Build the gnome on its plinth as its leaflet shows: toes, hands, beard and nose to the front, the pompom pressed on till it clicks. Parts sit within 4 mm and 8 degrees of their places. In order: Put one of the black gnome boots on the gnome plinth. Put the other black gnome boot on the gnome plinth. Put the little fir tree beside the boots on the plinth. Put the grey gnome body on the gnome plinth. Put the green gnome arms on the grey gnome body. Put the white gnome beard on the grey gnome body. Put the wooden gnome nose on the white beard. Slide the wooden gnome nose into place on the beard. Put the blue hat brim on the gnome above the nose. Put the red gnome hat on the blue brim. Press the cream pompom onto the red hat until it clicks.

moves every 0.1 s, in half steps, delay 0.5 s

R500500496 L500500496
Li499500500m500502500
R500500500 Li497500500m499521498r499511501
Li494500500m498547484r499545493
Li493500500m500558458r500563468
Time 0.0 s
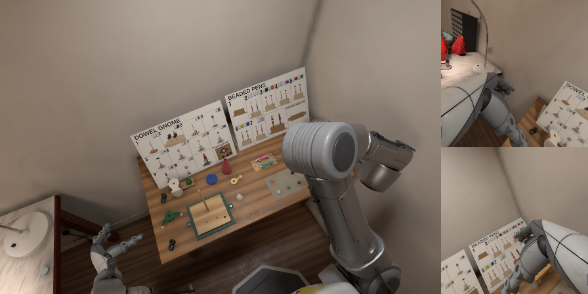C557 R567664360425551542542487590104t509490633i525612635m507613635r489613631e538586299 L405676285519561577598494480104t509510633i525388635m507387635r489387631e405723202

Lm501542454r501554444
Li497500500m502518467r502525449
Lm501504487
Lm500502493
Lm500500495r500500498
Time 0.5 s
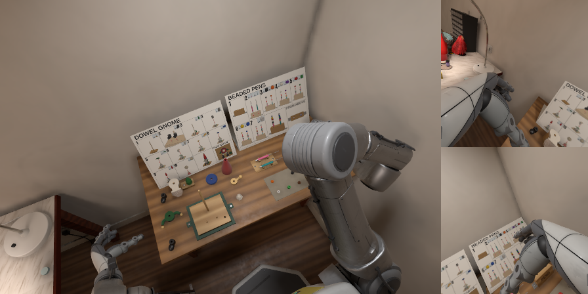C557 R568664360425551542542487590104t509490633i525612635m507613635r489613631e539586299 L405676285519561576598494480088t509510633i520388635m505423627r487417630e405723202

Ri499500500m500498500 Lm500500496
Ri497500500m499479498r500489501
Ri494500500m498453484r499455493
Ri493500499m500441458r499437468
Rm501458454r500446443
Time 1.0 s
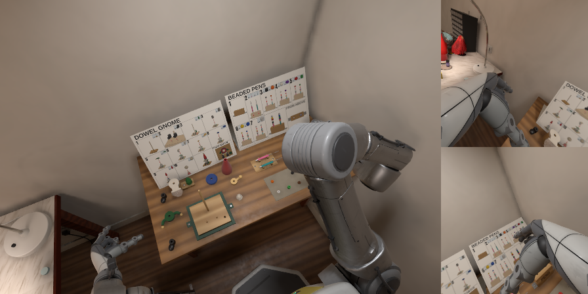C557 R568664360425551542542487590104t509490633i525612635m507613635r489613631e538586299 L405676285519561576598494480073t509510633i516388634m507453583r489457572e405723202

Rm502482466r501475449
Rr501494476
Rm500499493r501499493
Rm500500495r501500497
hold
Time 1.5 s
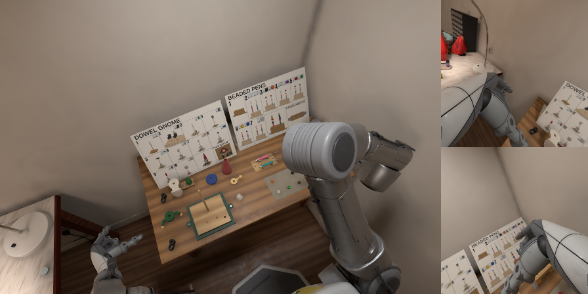C557 R568664360425551542542487590077t509490633i518612634m505556607r488556612e538586299 L405676285519561577598494480074t509510633i516388634m507453580r489457572e405723202

R500494496r500501498 L499496498
R500486496e500496513 L499488498e500486509
R500478496e499486516 L498480496e501478506
R500472496e500478518 L500472496e503470505
R501464497e498474514 L500466496e502464508
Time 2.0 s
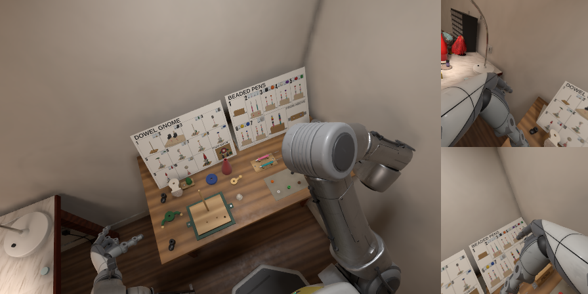C557 R568664360425551542542487590073t509490633i517612634m506547581r489543572e538586299 L405676285519561576598494480074t509510633i516388634m507453580r489457572e405723202

R501456497e497466511 L500456496e500456509
R500450496e496464506 L500450496e497450513
R500446496e495462503 L498446496e497446515
R500448496e496464505 L498450496e497450513
R498454496e497466511 L500456496e500454509
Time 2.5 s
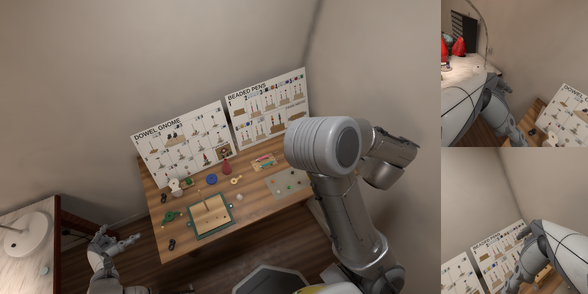C557 R568659360425551542542487590073t509490633i517612634m507547580r489543571e538582299 L405671285519561577598494480074t509510633i516388634m507453580r489457572e405719202

R498458496e499466516 L500460496e502458508
R500458496e499466516 L498458496e502456508
R500456496e498466514 L499456498e500456509
R500454496e497466513 L500456496e500454509
R500456496e499466516 L500458496e502456508
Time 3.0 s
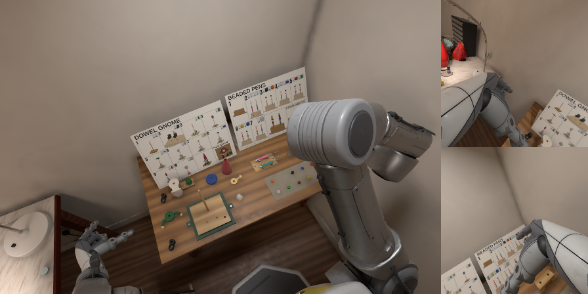C557 R568646360425551542542487590073t509490633i517612634m507547580r489543571e538570297 L405658285519561576598494480074t509510633i516388634m507453580r489457572e404707203

R501456497e499466516 L500458496e500456509
R501458497e499466516 L500458496e500456509
R498456496e497466513 L498456496e498454510
R498456496e498466514 L498458496e500456509
R500458496e499466516 L498460496e502458508
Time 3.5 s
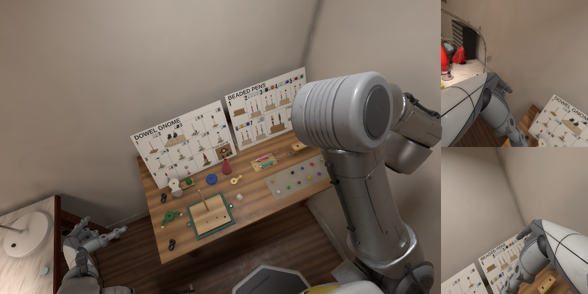C557 R568634360425551542542487590073t509490633i517612634m507547580r489543571e538559297 L405647285519561576598495480074t509510633i516388634m507453580r489457572e404695203

R500456496e498466514 L500458496e501456511
R500456496e498466514 L500456496e501456511
R500454496e498466514 L500456496e501454511
R500454496e498466514 L500456496e500454509
R500458496e499466516 L500458496e500456509
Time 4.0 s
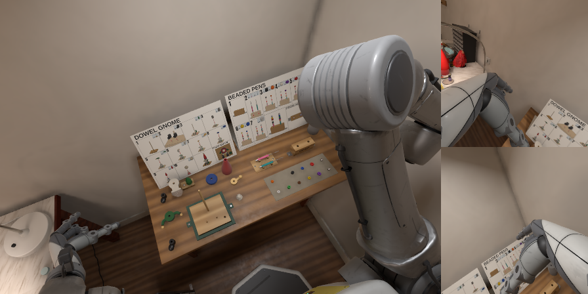C557 R568623360425551542542487590073t509490633i517612634m507547580r489543571e538547297 L405635285519561576598494480074t509510633i516388634m507453580r489457572e404684203

R500458496e499468516 L498458496e500456509
R500458496e499468516 L498458496e501456511
R500458496e499468516 L498458496e501456511
R500456496e498466514 L500458496e501456511
R500454496e498466514 L500458496e500456509
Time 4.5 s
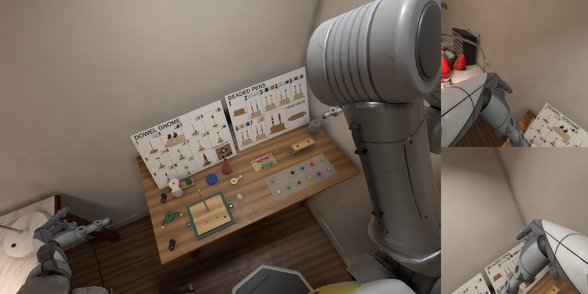C557 R568611360425551542542487590073t509490633i517612634m507547580r489543571e538536297 L405624285519561576598495480074t509510633i516388634m507453580r489457572e404673203

R500454496e498466514 L499456494e501454511
R500456496e498466514 L499456494e501454511
R500458496e499468516 L500458496e501456511
R500458496e497468517 L498460496e500456509
R500462496e499470521 L498464496e504460507
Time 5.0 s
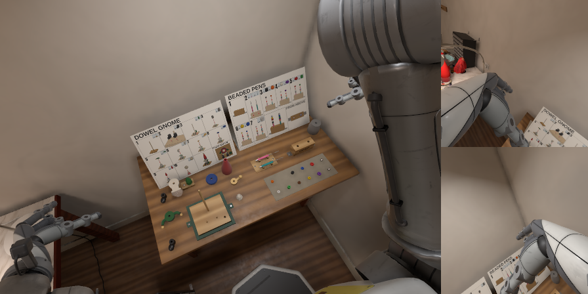C557 R568600360425551542542487590073t509490633i517612634m507547580r489543571e538525297 L405613285519561576598495480074t509510633i516388634m507453580r489457572e404661203

R500470496e503472528 L498470496e506466504
R500478496e501484524 L500480496e505476506
R500486496e500496518 L500488496e503486510
Re497506513
hold
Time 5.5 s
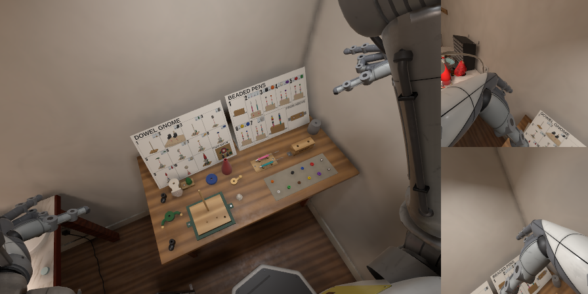C557 R568590360425551542542487590073t509490633i517612634m507547580r489543571e538513297 L405603285519561577598495480074t509510633i516388634m507453580r489457572e404650203

hold
hold
R502498495
hold
R490498507501498502500 L501504502500498500500e494490505
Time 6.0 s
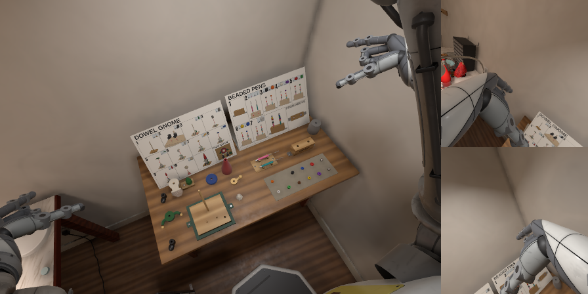C557 R568586360425551542542487590073t509490633i517612634m507547580r489543571e539507299 L405598285519562576598494480074t509510633i516388634m507453580r489457572e405645202

R472498524499494503500 L502512513497496499500e485478497
R451498545498488505500 L505522527493492499500e476462497
R434498563498484505500 L506530538491488500500e471452501
R425500577499484507500 L509538547489486501500e474450515
R421500579499484507500 L509544554488484499500e487464545
R421498579497484508500 L511544557487482500500e501480572
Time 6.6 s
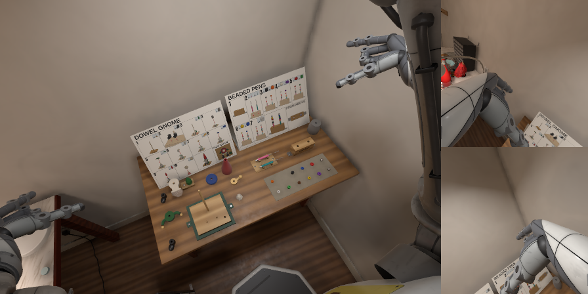C557 R567585361424550542541487590073t509490633i517612634m507547580r489543571e538508299 L406598285519562576598495480074t509510633i516388634m507453580r489457572e404645201

R421496579498482510500 L513544556487482500500
R423496578500482509500 L513544556487484500500
R423496578500484509500e465570554 L514546558486484498500e510478576
R422496576499484507500e450590555 L511542553488484499500e502460564
R419498575499484507500e464588557 L507536544489486501500e502464557
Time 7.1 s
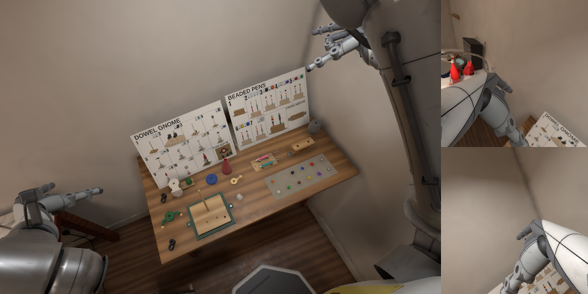C557 R550585378417547530529491595074t509490633i517612634m507547580r489543571e532513301 L407607297510568572599493492074t509510633i516388634m507453580r489457572e399635201

R431500562499486507500e477578552 L507530535491490500500e507474553
R451498545499490507500e488562547 L507520526493492499500e507476544
R472498524 L506510512e505482531
R489496505 L503502501499498498500
hold
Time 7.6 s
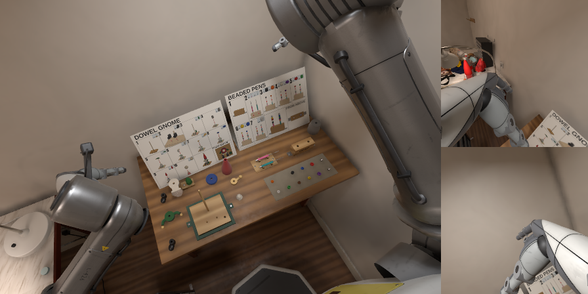C557 R530585400410541514513495599074t509490633i517612634m507547580r489543571e525525309 L410619313499577564599494509074t509510633i516388634m507453580r489457572e400630218

hold
hold
hold
hold
L500500496
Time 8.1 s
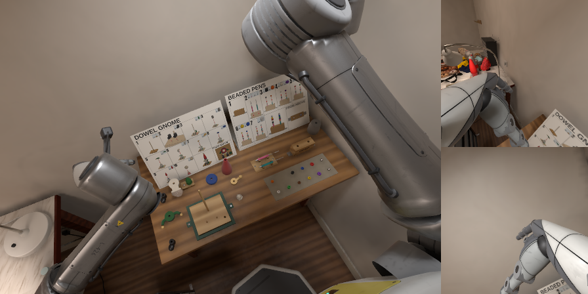C557 R518585411407537506505496600074t509490633i517612634m507547580r489543571e521535315 L411624320495580559599494516074t509510633i516388634m507453580r489457572e400626224

R502498495e491538522
R502498495e463582524
Re446618526
Re450632526
Re465636529
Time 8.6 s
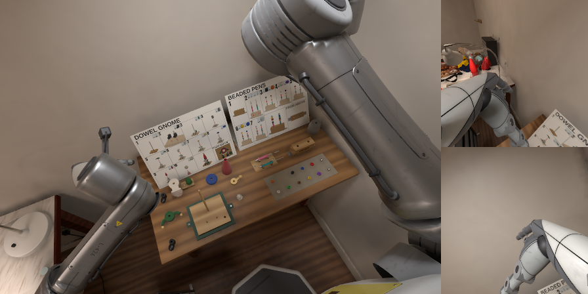C557 R518584411407537507506496600074t509490633i517612634m507547580r489543571e521535315 L411624319496580559599494516074t509510633i516388634m507453580r489457572e400626225

Re476642528
Re491640531
R499500494e505634531
Re515634528
R497500495e526636529
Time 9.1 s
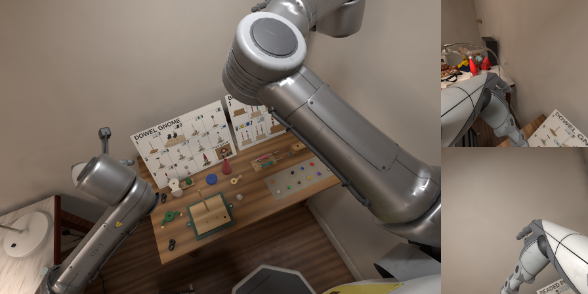C557 R518584411408538507506496600074t509490633i517612634m507547580r489543571e510553316 L411624319496580560599494516074t509510633i516388634m507453580r489457572e400625224

Re541628531 Le509498513
Re552624532
Re563622531
Re575614531
Re585608530
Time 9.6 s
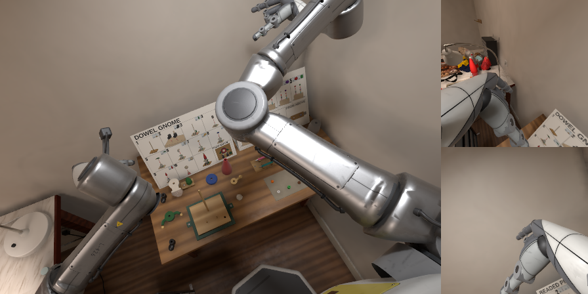C557 R518584411408538507506496600074t509490633i517612634m507547580r489543571e506586320 L411624319496580560599494516074t509510633i516388634m507453580r489457572e400626225

Re599602530
R500500496502498504500e609592529
R499500494e608576526
Re572544517
hold
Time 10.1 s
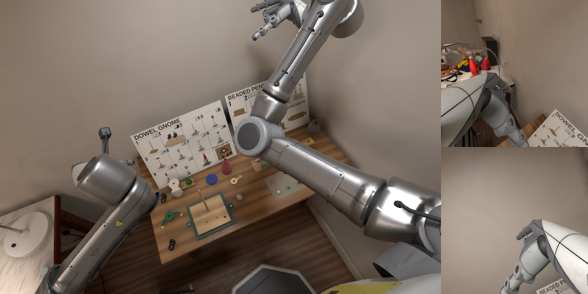C557 R518584411408538507506496600074t509490633i517612634m507547580r489543571e517616326 L411624319496580559599494516074t509510633i516388634m507453580r489457572e400626224

hold
hold
hold
hold
R498490492e511498508
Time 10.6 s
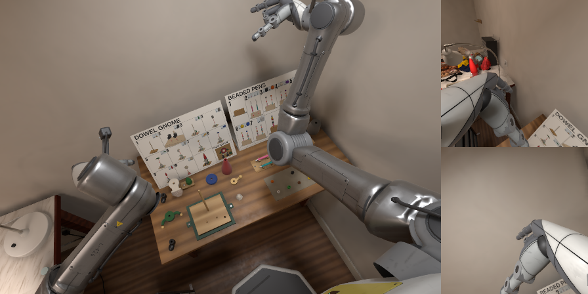C557 R518584411408537507506496600074t509490633i517612634m507547580r489543571e540636331 L411624319496580559599494516074t509510633i516388634m507453580r489457572e400626224

R493476486499502498500e517496511
R485462479500504496500e525492519
R476452472502504495500e533490521
R470446464502504495500e540488525
R461444455501506493500e546486528
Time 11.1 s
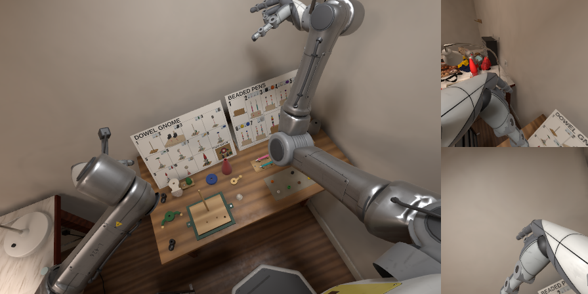C557 R518584411407537507505495600074t509490633i517612634m507547580r489543571e540637331 L411624319496580560599494516074t509510633i516388634m507453580r489457572e400626224

R452452446500508491500e553486529
R444464439501508488500e558484529
R437482434501508488500e561484527
R431504432498508487500e567484526
R433528431495510487500e574482525
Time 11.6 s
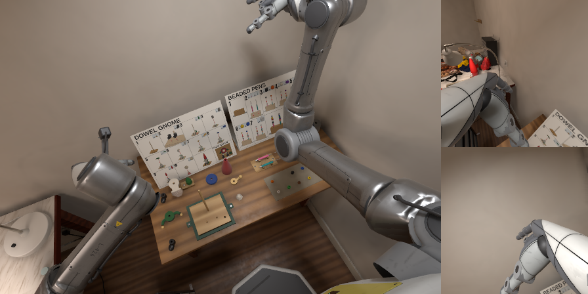C557 R513575406409540510509495600074t509490633i517612634m507547580r489543571e546634335 L411624319496580560599494516074t509510633i516388634m507453580r489457572e400626224

R439554434493512486500e574482523
R448580439493512486500e577484519
R460602444492514484500e580484515
R477616451490516485500e578482512
R494626458490516485500e578482507
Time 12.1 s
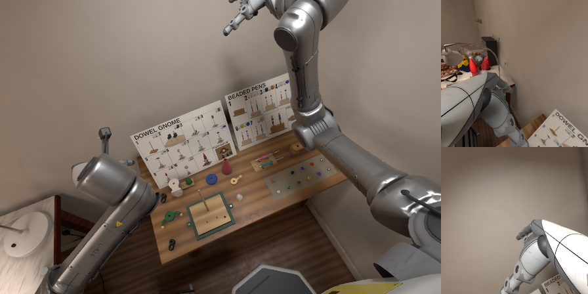C557 R498568391415549518517494598074t509490633i517612634m507547580r489543571e559629343 L411624319496580560599494516074t509510633i516388634m507453580r489457572e400626224

R511628465489516483500e573480506
R526624471488516486500e571482502
R535616475489516488500e565484500
R539600480492514488500e555482499
R538584483492514488500e546484499
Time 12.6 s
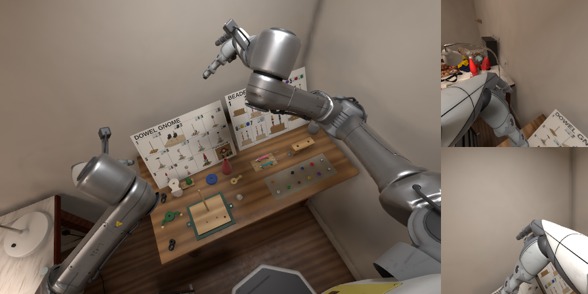C557 R487591378425561526531497595074t509490633i517612634m507547580r489543571e577623348 L411624319496580560599494516074t509510633i516388634m507453580r489457572e400626224

R534564487493512490500e538486499
R526544489495508494500e530492498
R514524493e521494498
R504508494
R500500496499500498500
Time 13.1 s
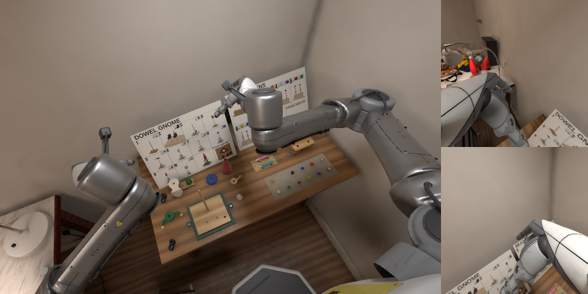C557 R494623372437571532545500589074t509490633i517612634m507547580r489543571e593619348 L411624319496580560599494516074t509510633i516388634m507453580r489457572e400626224

hold
hold
hold
hold
R498498492
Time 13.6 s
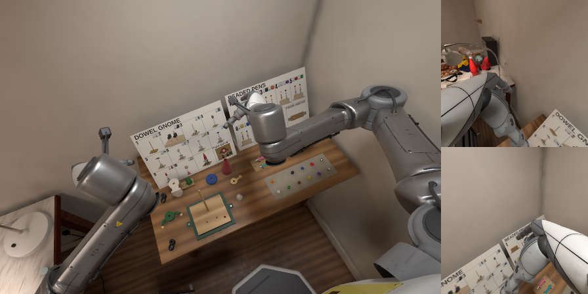C557 R500633370442574533551501586074t509490633i517612634m507547580r489543571e598617348 L411624319496580560599494516074t509510633i516388634m507453580r489457572e400626224

R497498490
hold
hold
hold
hold
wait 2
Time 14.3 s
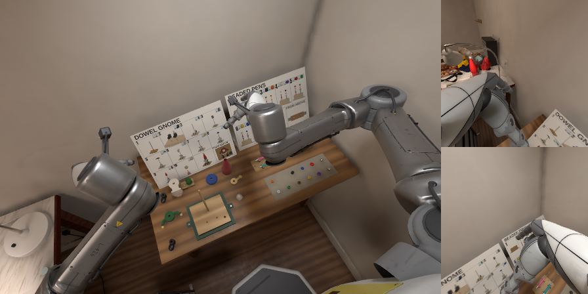C557 R500633370442575533551501586074t509490633i517612634m507547580r489543571e598617348 L411624319496580560599494516074t509510633i516388634m507453580r489457572e400626224

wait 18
L496524497501506502500t501495501i500507501
L495550498501510502500t501492501i500511501
L491576500503516501500t502489501i500512501e501530466
L487592502503520501500t502489500i500510500e502534456
L486604503503524501500t502491500i500510500e504538451
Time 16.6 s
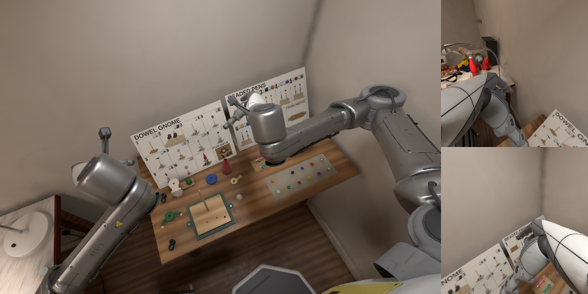C557 R500633369442575533551501586074t509490633i517612634m507547580r489543571e598617348 L411624319496580560599494516074t509510633i516388634m507453580r489457572e400626224

L487608502504524500500t502491500i500511500e508538453
L487608502504524500500t502491500i500511500
L487608502505524502500t502490500i500511500
L487608502504524503500t502491500i500511500e516534469
L486608503503524501500t502491500i500505500e516530478
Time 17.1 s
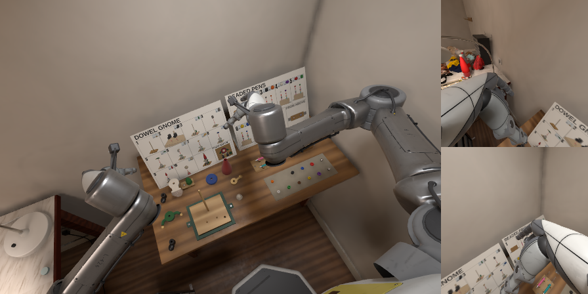C557 R500633369442575533551501586074t509490633i517612634m507547580r489543571e598617348 L410638320501580560600495505055t511498634i516401636m507453580r489457572e400631215

L486608503504524500500t501492500i500505500e517530485
L486608503505524502500t500501500i500501500e520534492
L486608503505524502500t500497499i501510498m500500499r500500498e522532500
L488608504504524500500t500501500i500502500m500499500r500500499
L488608504503524501500t501496500m500500501
